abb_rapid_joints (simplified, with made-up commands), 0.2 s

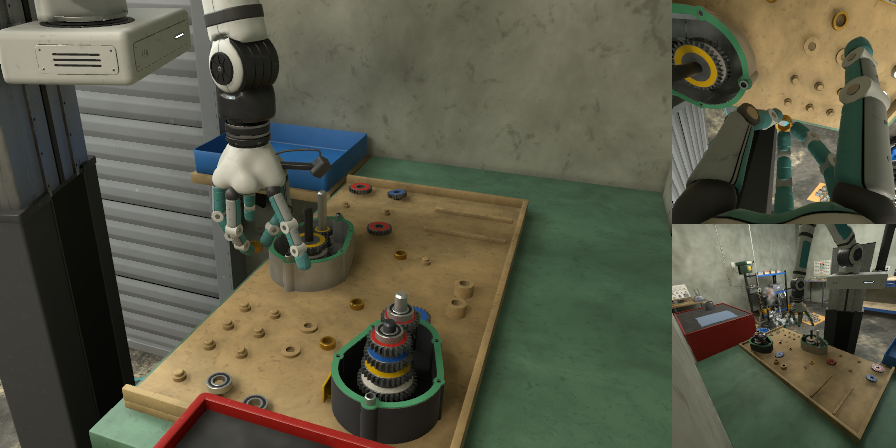R joints 37 37 130 -1 13 111, 359 -228 126, -1 0 -100, -84 -54 1, 17, tips 0 -17 147, 97 -31 142, 10 13 146, -10 14 146, -90 -29 145. Torso joints 837. Base. Camera 527 -1002 527, -6 90 -43, 100 6 0
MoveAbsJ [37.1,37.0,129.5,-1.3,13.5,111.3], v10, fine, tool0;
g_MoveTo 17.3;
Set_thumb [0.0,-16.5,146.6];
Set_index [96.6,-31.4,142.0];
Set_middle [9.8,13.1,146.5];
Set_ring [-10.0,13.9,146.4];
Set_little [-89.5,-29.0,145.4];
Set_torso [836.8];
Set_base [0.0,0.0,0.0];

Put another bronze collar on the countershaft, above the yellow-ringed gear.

MoveAbsJ [29.7,33.3,131.1,-0.5,15.5,114.0], v300, fine, tool0;
g_MoveTo 2.5;
Set_thumb [0.0,-9.2,143.1];
Set_index [96.3,-31.3,142.2];
Set_middle [6.0,8.9,143.6];
Set_ring [-6.1,8.2,143.7];
Set_little [-89.5,-28.9,145.4];
Set_base [0.0,-0.1,0.0];
